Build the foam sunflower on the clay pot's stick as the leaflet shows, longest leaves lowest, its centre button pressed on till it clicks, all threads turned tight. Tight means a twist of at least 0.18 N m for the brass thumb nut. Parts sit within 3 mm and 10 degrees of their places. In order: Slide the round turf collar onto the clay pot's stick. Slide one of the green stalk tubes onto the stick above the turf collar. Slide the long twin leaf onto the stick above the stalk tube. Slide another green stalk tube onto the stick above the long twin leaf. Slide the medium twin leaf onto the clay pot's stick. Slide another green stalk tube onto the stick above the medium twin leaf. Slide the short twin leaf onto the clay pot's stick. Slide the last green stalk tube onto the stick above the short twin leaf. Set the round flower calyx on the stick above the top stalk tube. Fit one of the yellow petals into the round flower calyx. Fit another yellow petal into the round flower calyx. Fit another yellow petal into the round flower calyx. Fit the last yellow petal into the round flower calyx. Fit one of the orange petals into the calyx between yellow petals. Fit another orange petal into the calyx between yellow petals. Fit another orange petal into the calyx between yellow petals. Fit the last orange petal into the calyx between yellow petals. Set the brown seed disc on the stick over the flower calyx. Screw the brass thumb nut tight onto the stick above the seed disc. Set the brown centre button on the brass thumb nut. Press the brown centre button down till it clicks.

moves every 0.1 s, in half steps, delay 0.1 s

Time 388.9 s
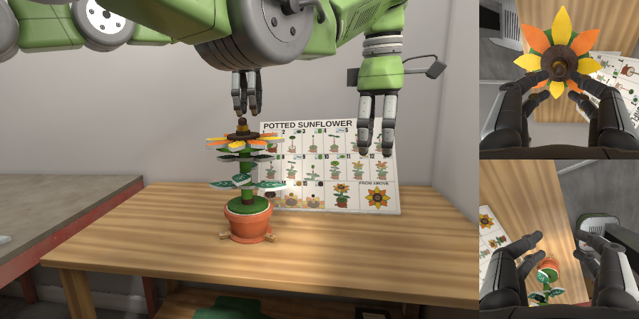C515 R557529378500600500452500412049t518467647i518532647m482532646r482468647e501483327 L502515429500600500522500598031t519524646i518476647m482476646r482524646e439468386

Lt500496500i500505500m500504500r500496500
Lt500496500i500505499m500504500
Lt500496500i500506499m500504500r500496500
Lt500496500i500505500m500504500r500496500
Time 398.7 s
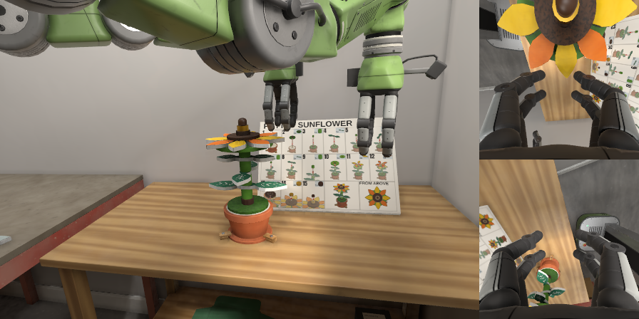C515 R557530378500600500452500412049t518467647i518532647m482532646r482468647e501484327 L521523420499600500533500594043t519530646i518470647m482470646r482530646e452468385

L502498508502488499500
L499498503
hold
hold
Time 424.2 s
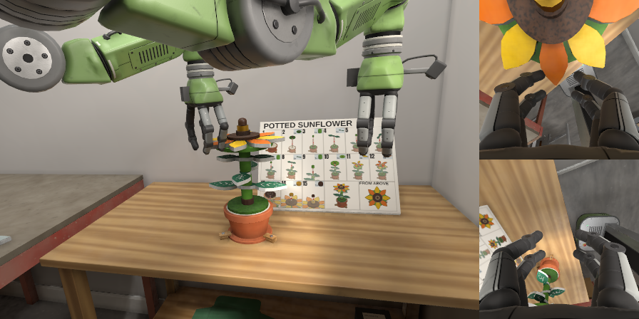C515 R557529378500600500452500412049t518467647i518532647m482532646r482468647e501483327 L476532413500600500553500415043t519530646i518470647m482470646r482530646e414485370

L492484507
L492480507
L495486503
hold
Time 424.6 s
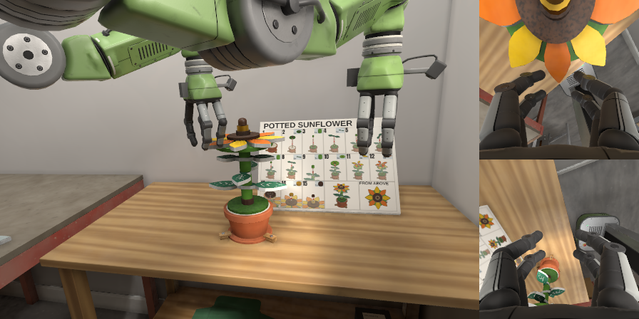C515 R557529378500600500452500412049t518467647i518532647m482532646r482468647e501483327 L476529414500600500553500415043t519530646i518470647m482470646r482530646e414483371

hold
L496478500
L486462504
L458470520500504500500
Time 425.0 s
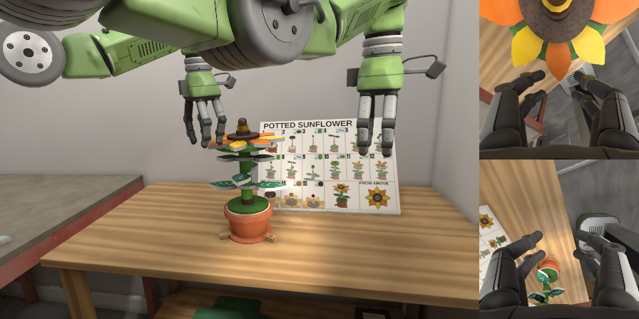C515 R557529378500600500452500412049t518467647i518532647m482532646r482468647e501483327 L475527415500600500553500415043t519530646i518470647m482470646r482530646e414482371

L427492538500510500500
L407506550500512500500
L400512554501514502500
L398516555499514503500
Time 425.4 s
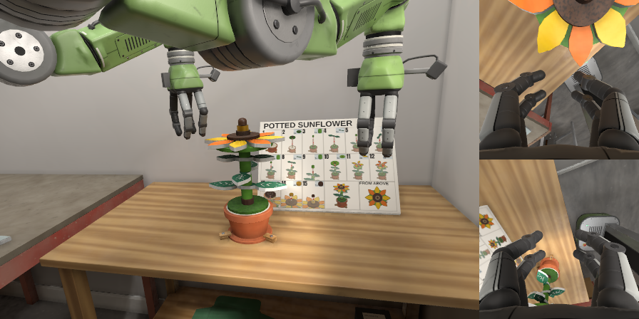C515 R557529378500600500452500412049t518467647i518532647m482532646r482468647e501483327 L463524421501600500548500412043t519530646i518470647m482470646r482530646e409482370

L398516555501514502500
L398516555501512502500
L398516555501514502500
L398516555501514502500
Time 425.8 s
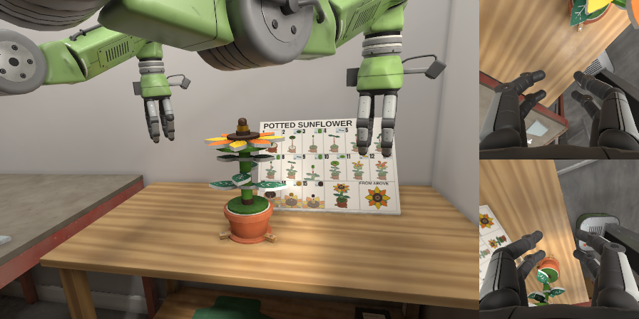C515 R557529378500600500452500412049t518467647i518532647m482532646r482468647e501483327 L442528433501600500540500408043t519530646i518470647m482470646r482530646e403485370

L396516556501514502500
L398516555501514502500
L401514556501514502500
L404514554501512502500
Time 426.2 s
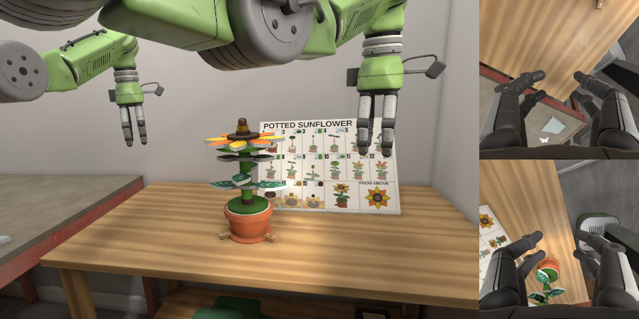C515 R557529378500600500452500412049t518467647i518532647m482532646r482468647e501483327 L422531445501600499530499405043t519530646i518470647m482470646r482530646e400488374

L413512549501510502500
L431510536503508501500
L452506526503506501500
L475502512
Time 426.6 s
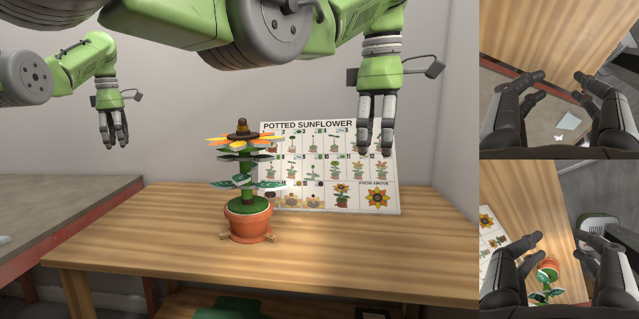C515 R557529378500600500452500412049t518467647i518532647m482532646r482468647e501483327 L404534455501600499523499403043t519530646i518470647m482470646r482530646e397490381

L490498503501502502500
L499498498
hold
hold
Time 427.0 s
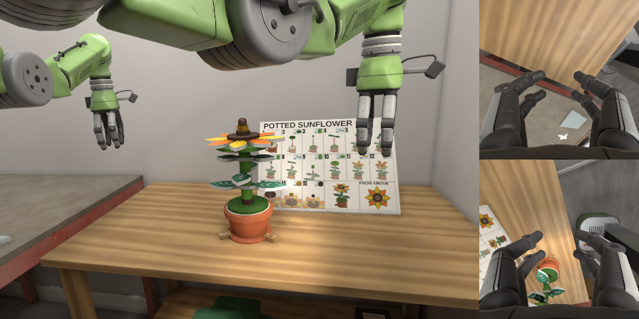C515 R557529378500600500452500412049t518467647i518532647m482532646r482468647e501483327 L401534457500600500521500402043t519530646i518470647m482470646r482530646e396491382

hold
hold
L502500499
hold
hold
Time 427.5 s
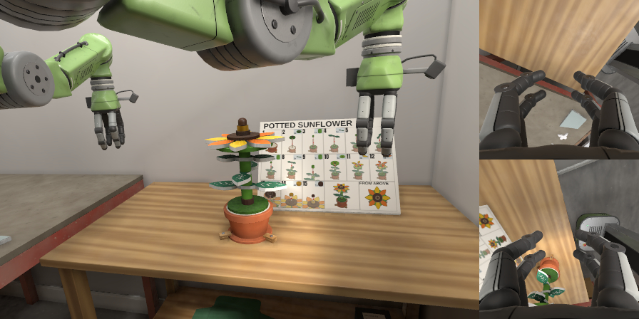C515 R557529378500600500452500412049t518467647i518532647m482532646r482468647e501483327 L401534457500600500521500402043t519530646i518470647m482470646r482530646e396491382

hold
R482496508500506500500t500502500i500498500m500498501r500502500
R464494521500512500500t500506499i500492499m500493499r500508499
R439490538500518500500t500502500i500498500m500499500r500502500
R421488551500524500500t500501500
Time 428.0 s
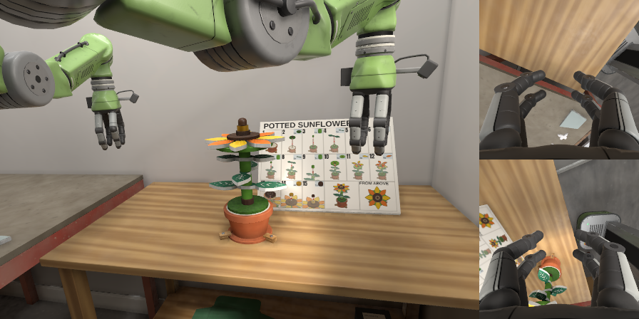C515 R554529380500600500449500414045t518469647i518530647m482530646r482470646e500484328 L401534457500600500521500402043t519530646i518470647m482470646r482530646e397491382

R409486558500530500500t500499500
R405486560500532500500m500501500
R404488561501530502500
R406486562501530502500
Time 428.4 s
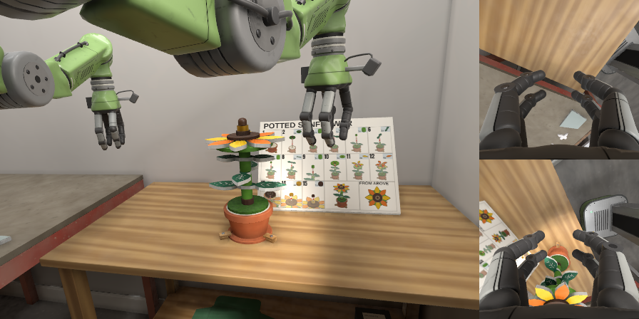C515 R536526391501600499433500426044t518470647i518530647m482530646r482470646e495485330 L401534457500600500521500402043t519530646i518470647m482470646r482530646e397491382

R411486557501530502500
R418488553501528502500
R434490541501520502500
R455492526501514502500e491494517
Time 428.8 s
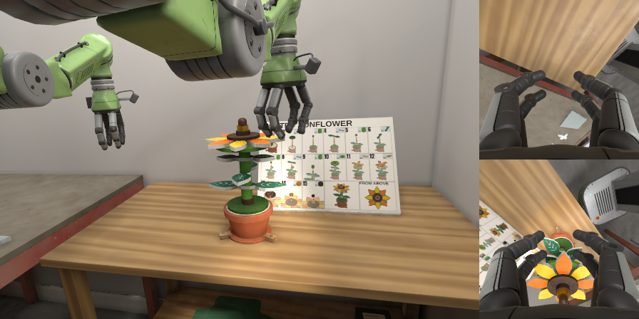C515 R518524404501600499419500441044t518470646i518530647m482530646r482470646e492485335 L401534457500600500521500402043t519530646i518470647m482470646r482530646e397491382

R478496513503508501500e494492506
hold
hold
hold
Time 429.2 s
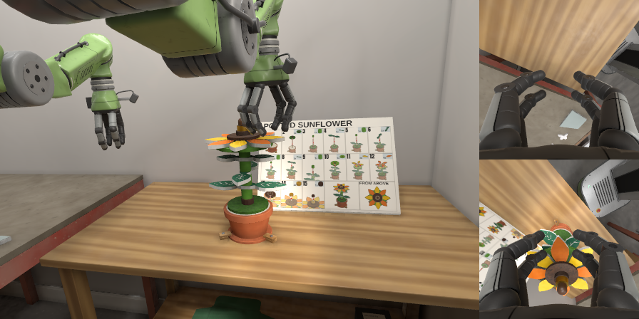C515 R512523408501600500415501447044t518470646i518530647m482530646r482470646e490484337 L401534457500600500521500402043t519530646i518470647m482470646r482530646e397490382

R501498497
hold
R501504497
R501516497
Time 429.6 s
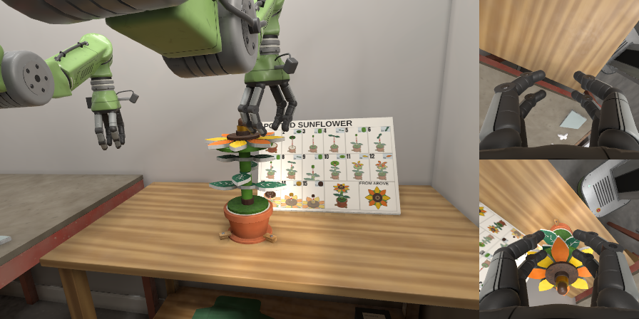C515 R512523408500600500415500447044t518470646i518530647m482530646r482470646e490484337 L401534457500600500521500402043t519530646i518470647m482470646r482530646e397490382

R501524497
R501528497
R499528498
R501528497
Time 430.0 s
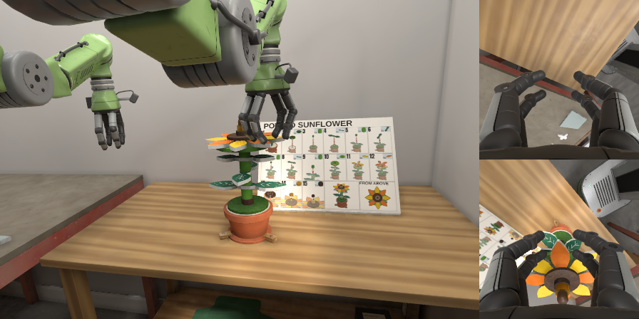C515 R512528408500600500415500447044t518470646i518530647m482530646r482470646e490487337 L401534457500600500521500402043t519530646i518470647m482470646r482530646e397490382

R498520497
R497510495
R495502496
R495498496
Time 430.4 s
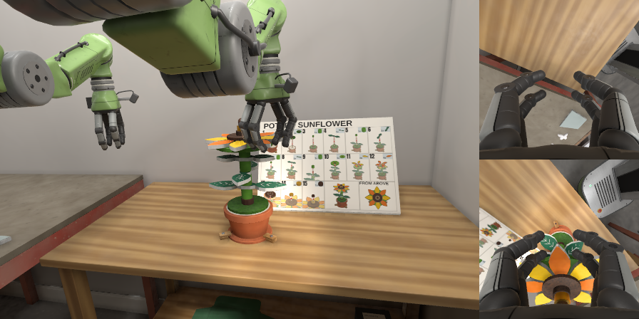C515 R511532408500600500415500447044t518470646i518530647m482530646r482470646e490490336 L401534457500600500521500402043t519530646i518470647m482470646r482530646e397490382

R494498494
R496500493
R496500493
R497500495
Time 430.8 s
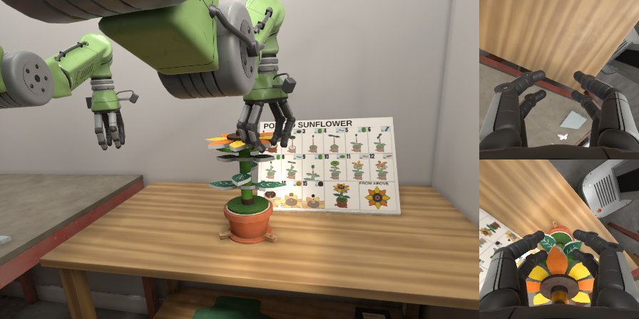C515 R511532407500600500415500447044t518470646i518530647m482530646r482470646e489490336 L401534457500600500521500402043t519530646i518470647m482470646r482530646e397490382

R495498496
R494498494
R498496497
R502492499
